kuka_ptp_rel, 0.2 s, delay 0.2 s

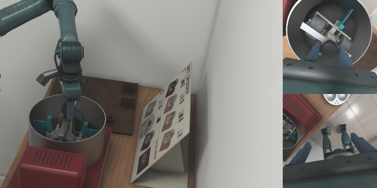R joints 122 11 -85 93 -57 100 -94, 347 20 1169, 0 -1 -100, 0 -100 1, 110. L joints -38 114 42 118 -73 82 -85, 381 321 1011, 0 0 -100, -80 60 0, 48. Torso joints 379. Base. Camera 1137 -524 1907, -42 70 -58, 80 58 12

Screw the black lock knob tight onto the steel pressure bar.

L: PTP_REL {A1 0.76, A2 0.39, A3 -1.01, A4 -0.08, A5 0.41, A6 -0.55, A7 23.62}
